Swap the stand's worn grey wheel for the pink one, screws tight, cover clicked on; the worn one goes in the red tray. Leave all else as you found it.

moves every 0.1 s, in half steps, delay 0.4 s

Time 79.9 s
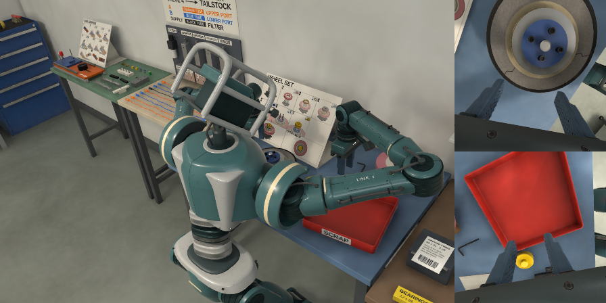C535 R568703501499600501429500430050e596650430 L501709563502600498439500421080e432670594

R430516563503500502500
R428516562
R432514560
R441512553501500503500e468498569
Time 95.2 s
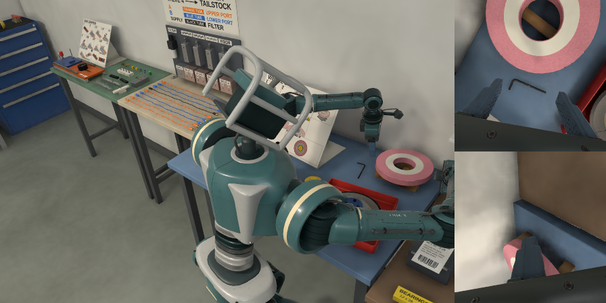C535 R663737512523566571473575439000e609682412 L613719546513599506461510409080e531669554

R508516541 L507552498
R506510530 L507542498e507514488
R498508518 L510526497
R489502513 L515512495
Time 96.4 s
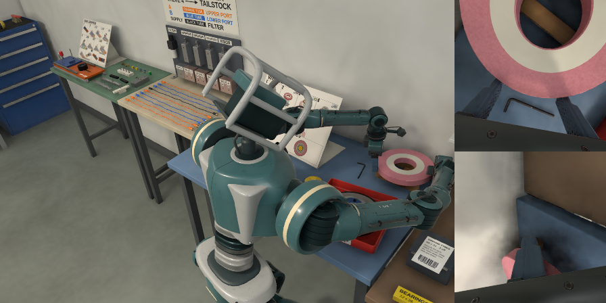C535 R665745528526566570472575439000e605689434 L617739548510599506459510409080e536678544

R466504524501492504500e499492508 L523498483498500489500
R463504525500492506500e498496510 L525496479498504489500
R461504526 L525494477498506489500
R458500527 L524490475498506489500
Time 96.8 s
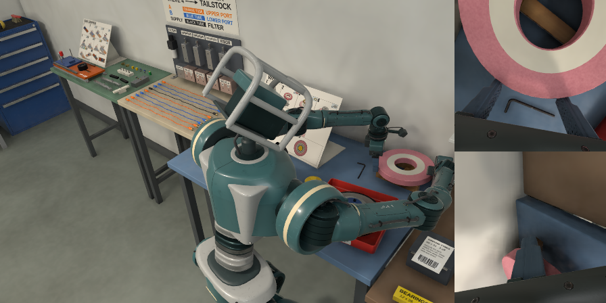C535 R665744528526566570472575440000e605689433 L618739548508599506458509410081e538678542

R456494529502492505500 L523484472498508489500
R453486530 L521476471
R452480532 L520470469
R456480533 L522472470
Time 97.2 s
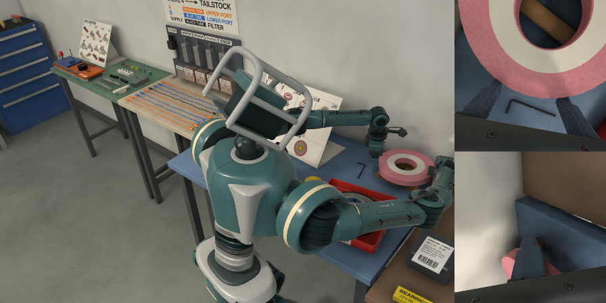C535 R665745527526567570471574440000e606688432 L618739548509599506457510410081e537678543

hold
hold
R441482523505492504500 L507476464
R422472514 L489468455
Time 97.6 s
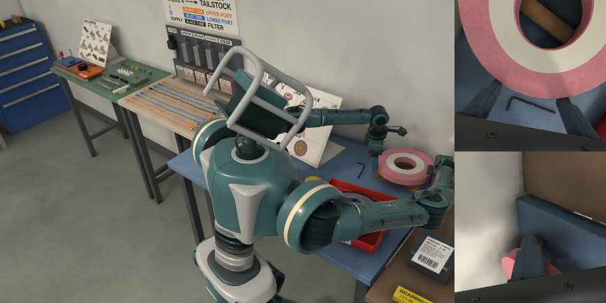C535 R664743527526567570471574440000e606686431 L617737548509599507457510411081e537677544

R413468511 L478464454494506487500
R411468510505494504500 L476464455
R409468511 L475464457
R407464511 L472462460493508489500e469482538
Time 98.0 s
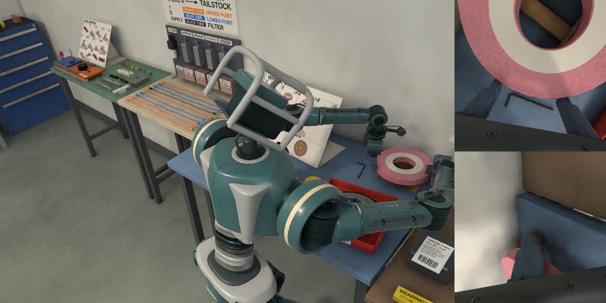C535 R662742526526567570471574440000e607685428 L615736546509599508457511411081e535677547

R405462514507494505500 L471460464
R405460516 L469458468493508489500
R403458514 L469458469493510489500
R403458514507492505500 L470460470
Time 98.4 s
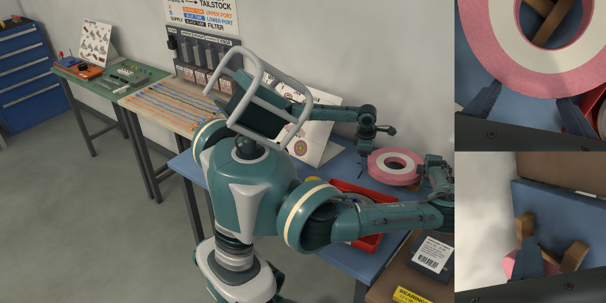C535 R652737522527566569470575440000e610677418 L604732542509599508457511411081e527676558

R403458514509494505500 L469460469493508489500
R401458515 L466460471493510489500
R399458514509492505500 L463460474
R396458516509494505500 L462460476493510489500
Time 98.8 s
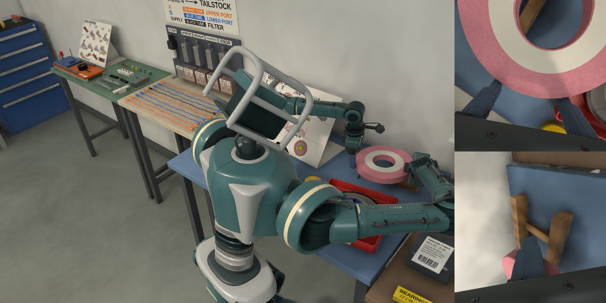C535 R640731519529566569469575441000e610672411 L593726541510599507455510411081e519672567

R395460515507494505500e501492504 L459462479495510490500
R393462514507494505500 L458462481495512490500
R393462514 L458462481493512491500
R393464514506494506500 L456464482493510491500
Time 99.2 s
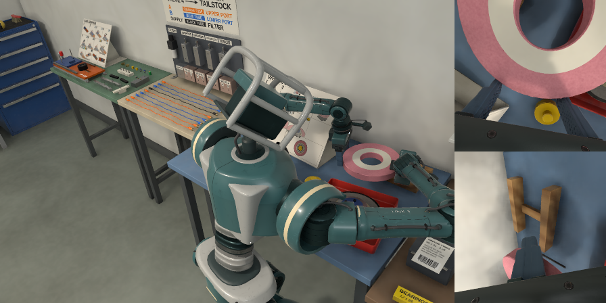C535 R627724516531566569468575443000e610671405 L581720539510599506453510412081e511670573

R393464514507494505500 L455466484495510490500e453482519
R393466514507494505500 L454466485495512490500e448484519
R395468515507494505500 L454470487493512489500
R394472517507494505500 L454474487493510489500
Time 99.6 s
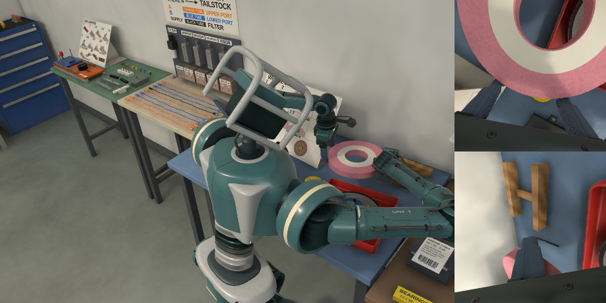C535 R612719515533566568466575444000e610670404 L567715539509599506449510414081e501668578

R394476517506496506500 L451476489495510490500
R396476516506496506500 L453476489495512490500
R399476514505496504500 L455478490493512491500
R405478514e493488566 L459480489493510489500
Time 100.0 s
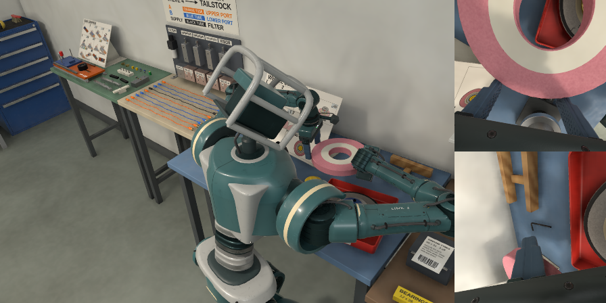C535 R597714514536565567464575445000e610669409 L553710541510599505446510416081e489666583

R431482515507492505500e491492548 L481484487495508490500
R458486517507492505500 L505488485
R471488515
hold
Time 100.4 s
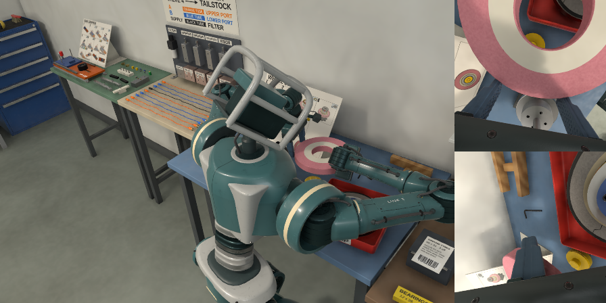C535 R580711514538566565461575446000e610668423 L537707543510599504442509419081e472665585

hold
hold
hold
hold
